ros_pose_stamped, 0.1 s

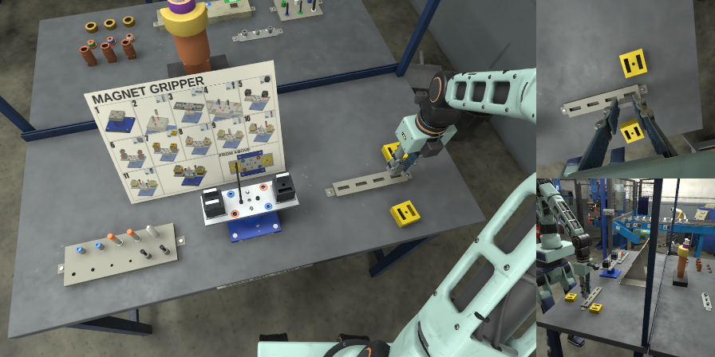R 508 -184 77, 1 0 -100, 24 -97 0, 29. Base. Camera 87 145 824, 46 1 -89, 1 -100 0
pose: {position: {x: 0.5083, y: -0.1843, z: 0.0770}, orientation: {x: 0.993, y: 0.120, z: 0.002, w: 0.002}}
gripper: {position: 0.0290}
base: {forward: 0.0000, left: 0.0000, turn_left: 0.000}

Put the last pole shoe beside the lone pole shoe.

pose: {position: {x: 0.4937, y: -0.1445, z: 0.1110}, orientation: {x: 0.993, y: 0.120, z: 0.000, w: 0.001}}
gripper: {position: 0.0231}
